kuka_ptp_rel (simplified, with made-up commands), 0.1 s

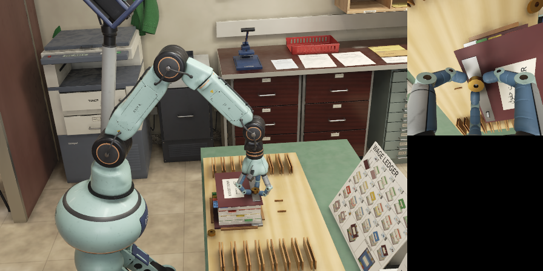R joints 7 23 105 2 42 -142, 460 -61 117, 1 0 -100, -69 73 -1, 33, tips 0 -25 132, 21 12 132, -22 13 133. Torso joints 241. Base. Camera 296 -1515 1058, 0 90 -44, 100 -2 -5

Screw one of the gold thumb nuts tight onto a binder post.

PTP_REL {A1 -0.08, A2 -0.15, A3 0.23, A4 -0.19, A5 -0.25, A6 -6.12}
GRIP(24.0)
